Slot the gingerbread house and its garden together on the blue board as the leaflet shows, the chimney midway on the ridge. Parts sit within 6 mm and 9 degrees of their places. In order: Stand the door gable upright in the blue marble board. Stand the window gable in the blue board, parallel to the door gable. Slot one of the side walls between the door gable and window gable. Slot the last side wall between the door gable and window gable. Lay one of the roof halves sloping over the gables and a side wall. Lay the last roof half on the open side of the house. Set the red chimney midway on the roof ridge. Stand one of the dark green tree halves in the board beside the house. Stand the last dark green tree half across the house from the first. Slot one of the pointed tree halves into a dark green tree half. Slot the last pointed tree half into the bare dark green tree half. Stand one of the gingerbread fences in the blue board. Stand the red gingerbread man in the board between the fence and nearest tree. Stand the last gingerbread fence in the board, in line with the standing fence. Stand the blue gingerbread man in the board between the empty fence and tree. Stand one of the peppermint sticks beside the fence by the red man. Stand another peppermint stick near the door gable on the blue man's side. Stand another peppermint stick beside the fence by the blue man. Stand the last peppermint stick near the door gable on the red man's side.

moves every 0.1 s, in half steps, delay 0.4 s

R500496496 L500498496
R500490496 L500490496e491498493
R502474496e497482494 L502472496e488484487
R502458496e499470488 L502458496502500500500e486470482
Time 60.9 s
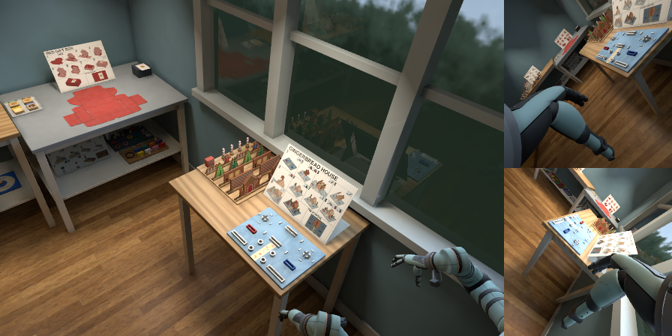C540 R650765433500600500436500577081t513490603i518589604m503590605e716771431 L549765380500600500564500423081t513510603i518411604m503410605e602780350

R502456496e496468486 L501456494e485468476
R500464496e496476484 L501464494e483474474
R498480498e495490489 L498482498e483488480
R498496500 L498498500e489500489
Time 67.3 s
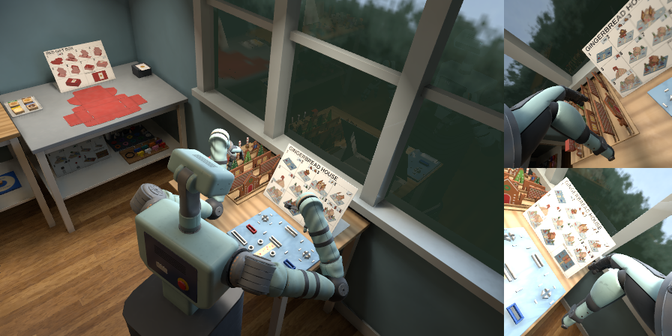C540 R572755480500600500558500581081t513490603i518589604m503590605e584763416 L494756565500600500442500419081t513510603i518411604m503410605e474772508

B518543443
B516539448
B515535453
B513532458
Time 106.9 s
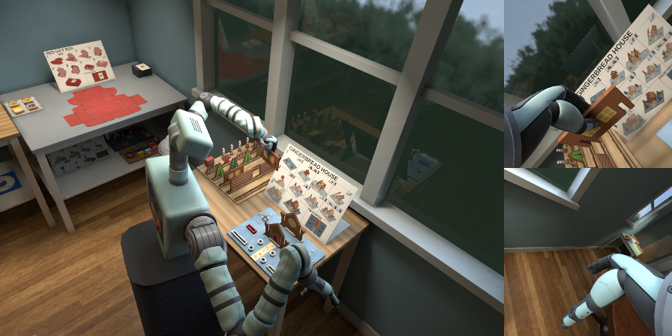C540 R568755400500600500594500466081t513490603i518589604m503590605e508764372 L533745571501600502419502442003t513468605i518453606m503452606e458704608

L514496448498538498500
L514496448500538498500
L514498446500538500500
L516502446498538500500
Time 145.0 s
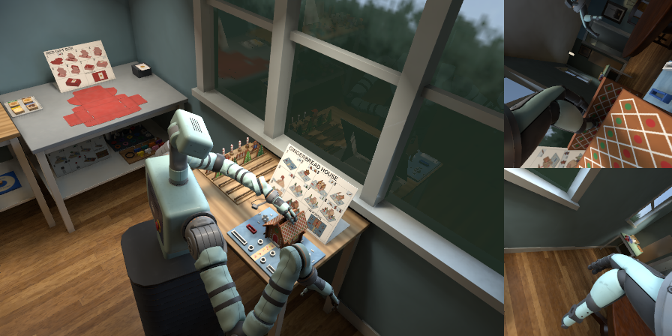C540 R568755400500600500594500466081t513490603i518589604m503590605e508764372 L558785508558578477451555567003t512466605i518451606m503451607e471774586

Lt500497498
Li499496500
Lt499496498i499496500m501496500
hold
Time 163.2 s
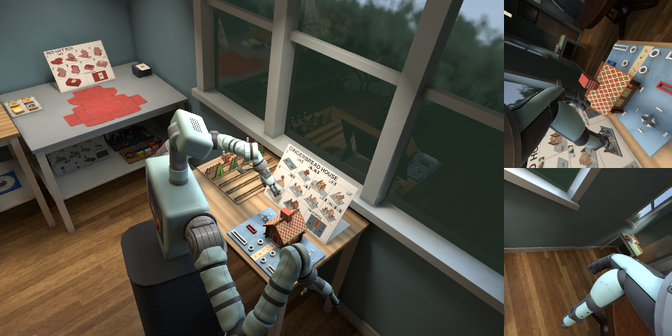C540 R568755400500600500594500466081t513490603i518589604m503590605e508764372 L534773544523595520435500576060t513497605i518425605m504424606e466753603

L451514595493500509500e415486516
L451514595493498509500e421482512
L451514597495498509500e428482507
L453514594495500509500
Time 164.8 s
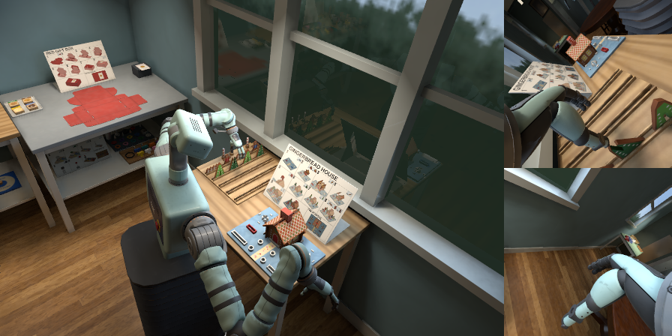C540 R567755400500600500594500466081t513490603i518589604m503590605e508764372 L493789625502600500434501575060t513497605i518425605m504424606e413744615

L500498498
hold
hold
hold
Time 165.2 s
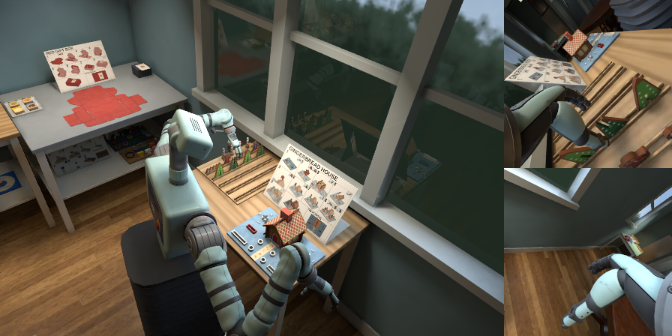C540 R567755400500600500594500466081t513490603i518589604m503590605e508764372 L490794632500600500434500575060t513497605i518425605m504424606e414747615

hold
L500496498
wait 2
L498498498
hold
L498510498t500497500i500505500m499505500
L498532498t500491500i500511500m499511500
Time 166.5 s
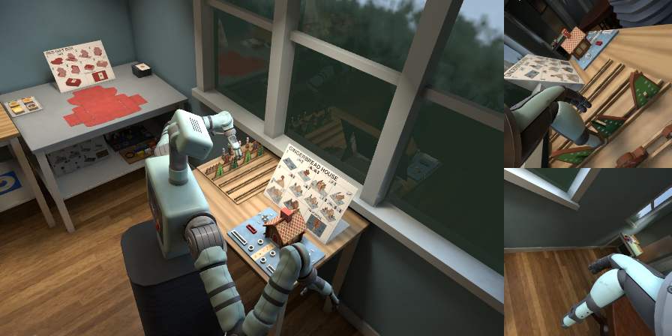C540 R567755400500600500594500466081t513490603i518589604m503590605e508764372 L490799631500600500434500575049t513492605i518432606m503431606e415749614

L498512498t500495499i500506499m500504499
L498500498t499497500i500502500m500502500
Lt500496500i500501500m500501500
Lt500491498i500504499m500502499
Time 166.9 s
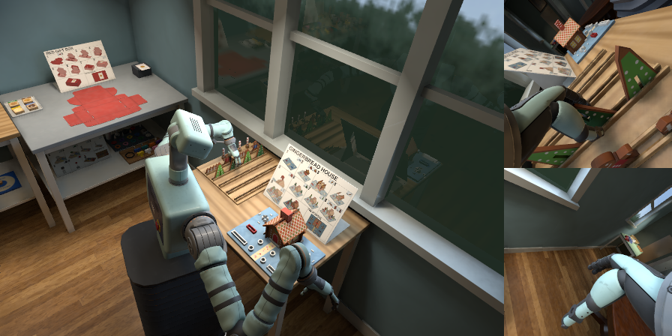C540 R568755400500600500594500466081t513490603i518589604m503590605e508764372 L490812631500600499433500575027t513481605i517442606m503442606e417757612

Lt499494500i501504500m500504500
Lt499495500
Lt500496501i500504500m500504501
Lt501495500m500504500
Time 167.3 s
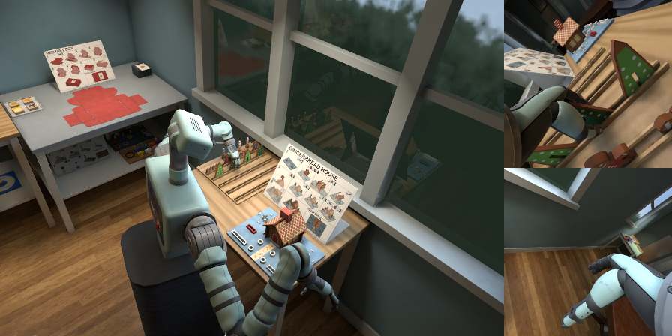C540 R567755400500600500594500466081t513490603i518589604m503590605e508764372 L490813631500600499433501575022t513478605i517445605m503444605e417758612

Lt501494500i500503500m500504500
Lt501495500i500503500m500504500
Lt501495500i500503500m500504500
Lt501493499i500503500m500504500
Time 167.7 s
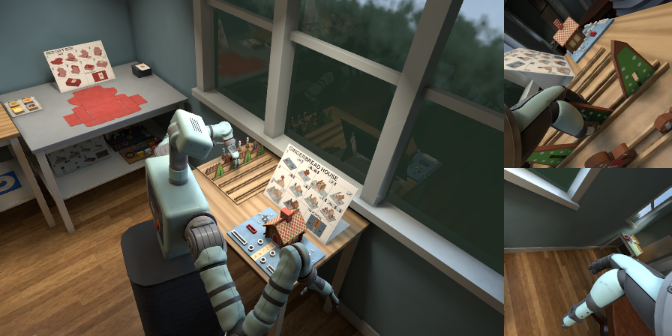C540 R567755400500600500594500466081t513490603i518589604m503590605e508764372 L490813631500600499433501575010t512472604i518450605m503448605e417758612

Lt500491498i500503500m500504500
Lm500505499
Lt499494498i499503500m501507498
Lt498496498m501507496
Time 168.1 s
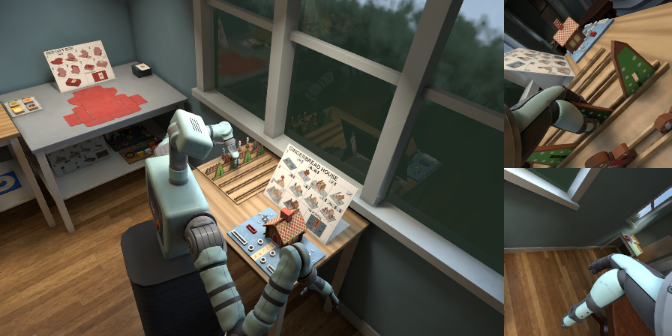C540 R567755400500600500594500466081t513490603i518589604m503590605e508764372 L490813631500600499433501575004t513469605i518452605m503452606e417758612

Lt498498498i499505499
L498492500
L498478500
L498466498
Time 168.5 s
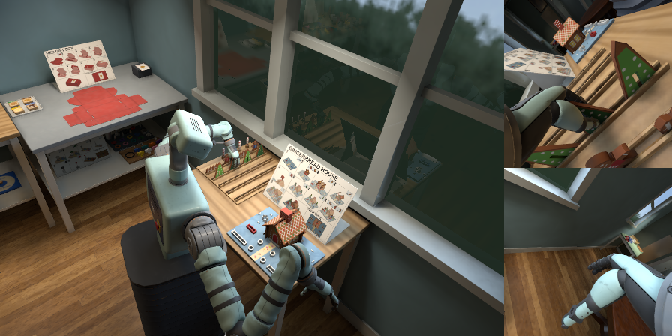C540 R567755400500600500594500466081t513490603i518589604m503590605e508764372 L490813631500600499433501575003t513468605i518452606m503452607e417758612

L498462498
L500468498t500492498
L500482498t500491498m500505497
hold
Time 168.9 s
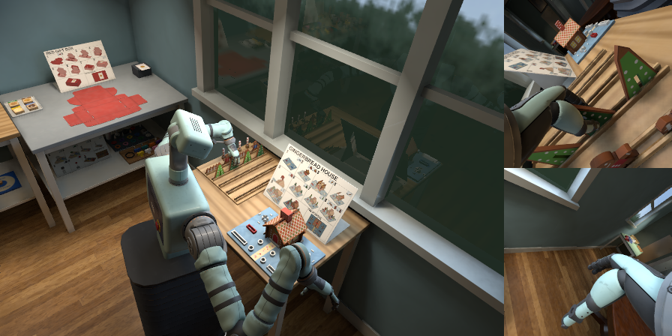C540 R568755400500600500594500466081t513490603i518589604m503590605e508764372 L490810631500600499433501575004t512471605i517455606m504455605e417757612

Lt500490497
Lt500488497
L505492491500496500500t500487496
L515480476500490500500
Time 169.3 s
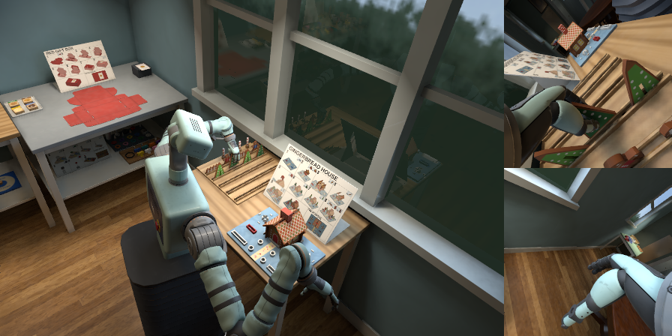C540 R567755400500600500594500466081t513490603i518589604m503590605e508764372 L490805631500600500433501575003t512470605i517454606m504455605e416754613

L527472456500482500500
L543476436500472502500
L549482426498466502500
L551486421498464500500
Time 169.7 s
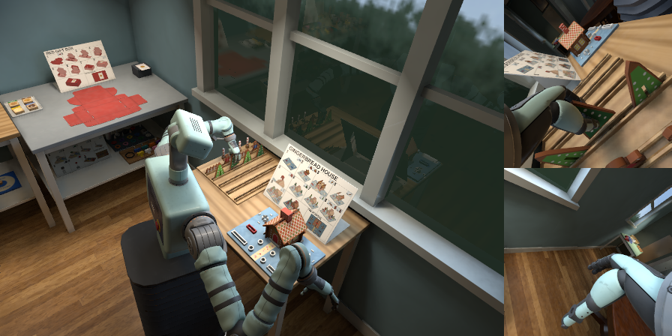C540 R567755400500600500594500466081t513490603i518589604m503590605e508764372 L491805630500600499432500573002t512469605i517453606m504455605e415754613

L547490424498462500500
L543492426498462500500
L541492426498462500500
L538492429498462500500
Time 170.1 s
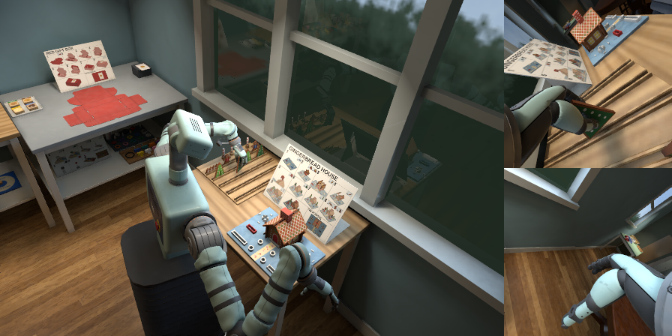C540 R567755400500600500594500466081t513490603i518589604m503590605e508764372 L499801618498600500420499560002t512469605i517453606m504454605e414751614

L536494431498462500500e532520498
L534494429498462500500e537530493
L532494430496462498500
L532494432496462498500
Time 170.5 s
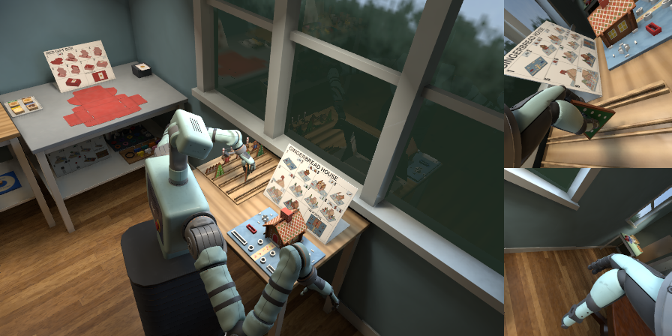C540 R567755400500600500594500466081t513490603i518589604m503590605e508764372 L510799600498600498405498531002t512469605i517453606m504454605e417751614

L530496430498462500500
L530496428498462500500
L529498426498462500500
L527498426496462500500
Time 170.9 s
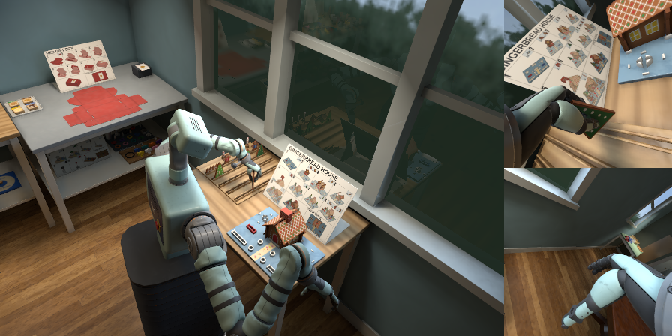C540 R568755400500600500594500466081t513490603i518589604m503590605e508764372 L518799585498600496400498503002t512469605i517453606m504454605e425756613

L527498422496460500500
L526500418498462498500
L524502416498464498500
L522506415498464500500
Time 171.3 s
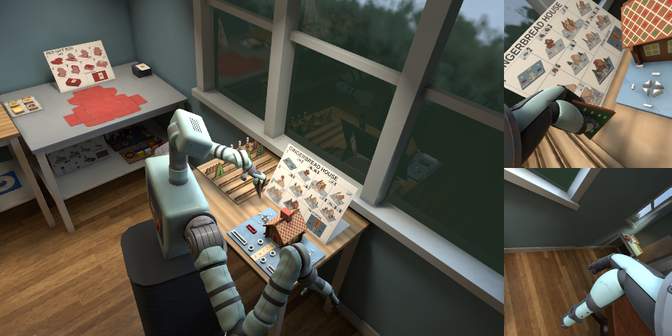C540 R568755400500600500594500466081t513490603i518589604m503590605e508764372 L525799569499600494403497475002t512469605i517453606m504454605e440764609

L517512427498472500500
L511522454500482498500
L503522477500490500500
L499510494500496500500
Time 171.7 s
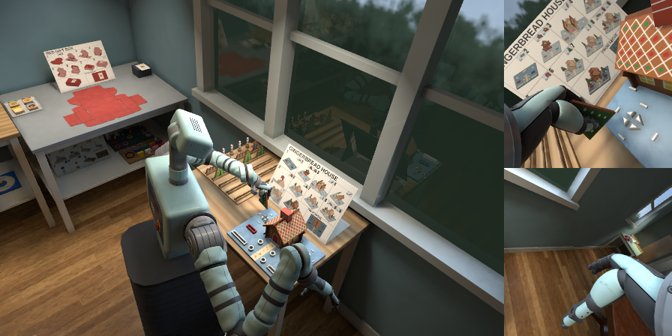C540 R568755400500600500594500466081t513490603i518589604m503590605e508764372 L531799550501600492414497449002t512469605i517453606m504454605e458772597

hold
hold
hold
hold
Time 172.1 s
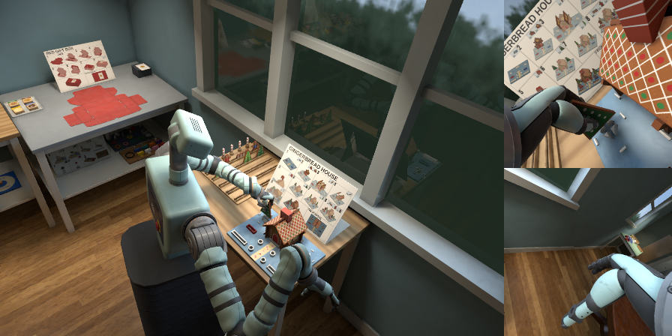C540 R568755399500600500594500466081t513490603i518589604m503590605e508764372 L534804541502600493421497439002t512469605i517453606m504454605e467777586

hold
L496496502
hold
L496498502
hold
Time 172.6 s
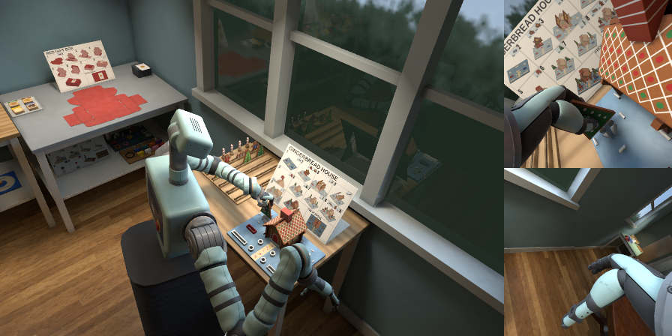C540 R568755399500600500594500466081t513490603i518589604m503590605e508764372 L534804541502600492421497438002t512469605i517453606m504454605e467778586

hold
L496502498500504496500
L494506497501508492500
L494508497
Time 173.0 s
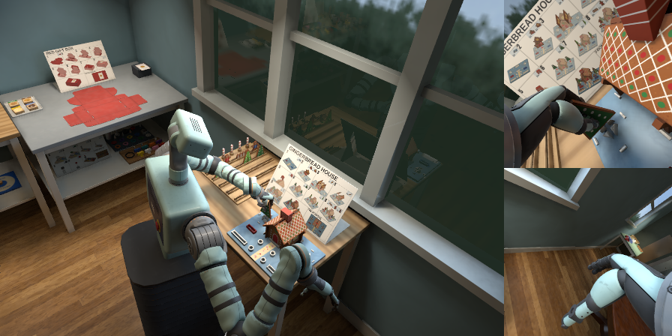C540 R568755400500600500594500466081t513490603i518589604m503590605e508764372 L533804542502600492421497438002t512469605i517453606m504454605e467778586

L496510498500502498500
L498516500
L498520502
L498522502
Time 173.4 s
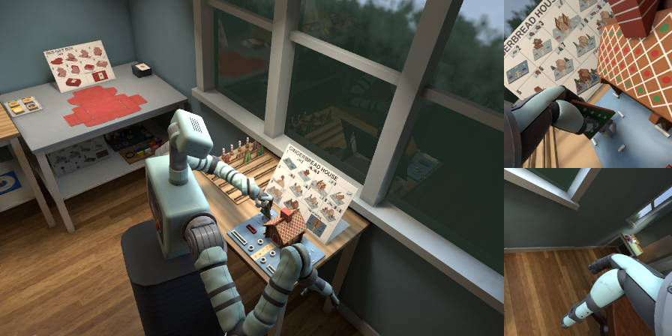C540 R568755400500600500594500466081t513490603i518589604m503590605e508764372 L533805541505600493419500441002t512469605i517453606m504454605e465778587

L496520502
L496510500
hold
L498498500
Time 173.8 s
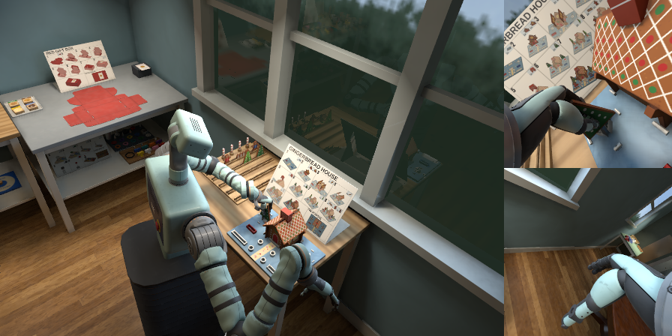C540 R568755400500600500594500466081t513490603i518589604m503590605e508764372 L533810541505600493419500441002t512469605i517453606m504454605e464779587

hold
Lt499497499i500503499m500504498
Lt500499500i500501500m500501500
Lt500501500i500499500m500499500
Li500498500m500498500
L498494500t500501500i500498500m500498500
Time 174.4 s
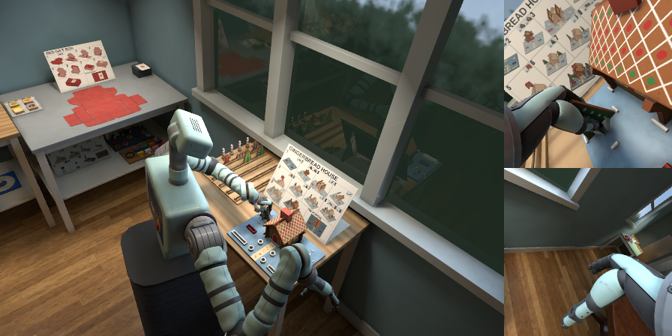C540 R568755400500600500594500466081t513490603i518589604m503590605e508764372 L533812541505600493419500441002t512469605i517453606m504455605e463780587

L496472502t500502500i500497500m500497500
L495446505t500505500i500494500m500495500
L493422505t500507499i500492499m500492500e519482506
L491412511500498500500i500494499
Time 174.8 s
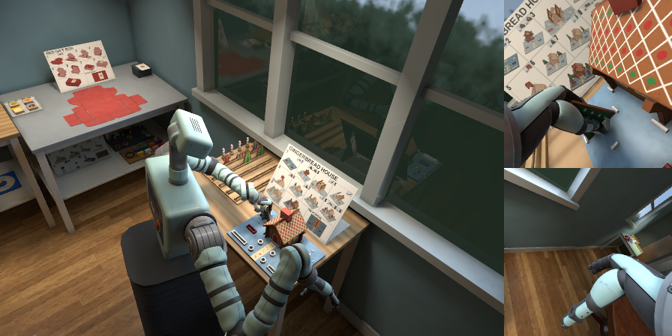C540 R568755400500600500594500466081t513490603i518589604m503590605e508764372 L533812541505600493419500441005t512471605i517452606m503453605e463780587

L491426541500488498500
L489450574498476498500t500501500i500499500
L487470592498468496500
L486484598498464496500
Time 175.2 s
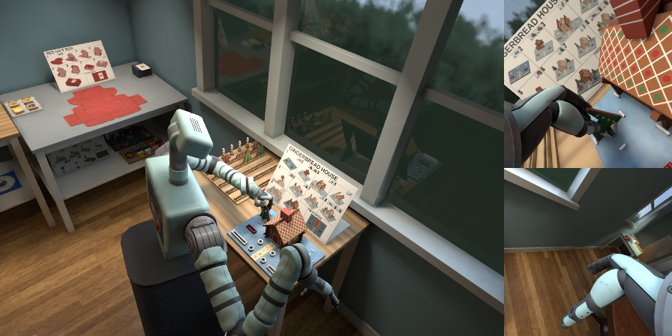C540 R568755400500600500594500466081t513490603i518589604m503590605e508764372 L533804541505600492419500441012t512473605i517448606m503449605e465778588

L488490596498464496500
L489492592497462494500
L489494588497462494500
L488496584498464496500
